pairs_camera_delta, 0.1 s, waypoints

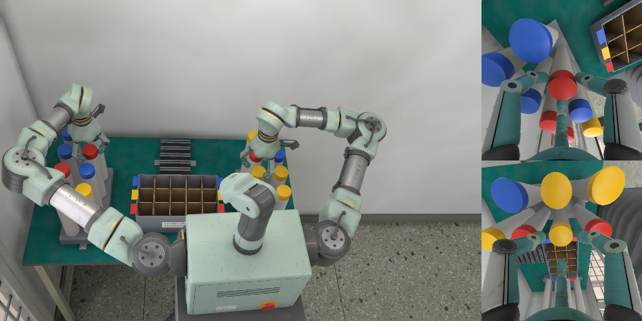R 61 15 1476, -12 59 80, -51 66 -56, 58, tips 0 -37 147, 32 18 147, -32 19 147. L -486 -33 1476, -12 59 80, 99 1 14, 49, tips 0 33 147, 28 -16 147, -28 -17 147. Base. Camera 2264, 12 -59 -80

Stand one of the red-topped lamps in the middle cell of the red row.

R: position x=+1 y=+0 z=+0 rotation rx=+0.0 ry=+0.2 rz=+0.5 grip=+1 thumb thumb_x=+0 thumb_y=+0 thumb_z=+0 index index_x=+0 index_y=+0 index_z=+0 middle middle_x=+1 middle_y=+0 middle_z=+0 | L: position x=+0 y=+3 z=+4 rotation rx=+0.1 ry=-0.1 rz=-0.1 grip=-19 thumb thumb_x=+0 thumb_y=-3 thumb_z=+0 index index_x=-4 index_y=+2 index_z=-1 middle middle_x=+2 middle_y=+2 middle_z=-1 | base forward=+0 left=+0 turn_left=+0.0
